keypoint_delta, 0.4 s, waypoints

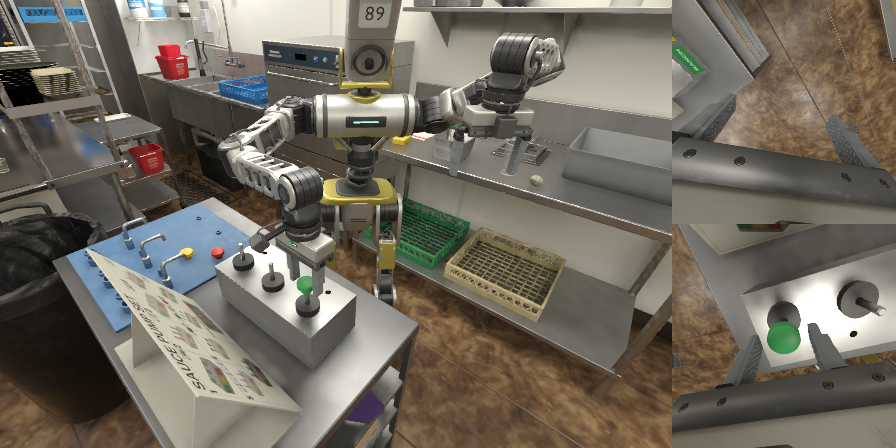R -59 456 478, 0 100 0, -74 0 67, 56. L 301 273 618, 0 100 0, 100 0 5, 110. Base. Camera 646, 0 55 83, 100 0 0

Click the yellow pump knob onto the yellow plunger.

R486467511499500500500500500 B500500500
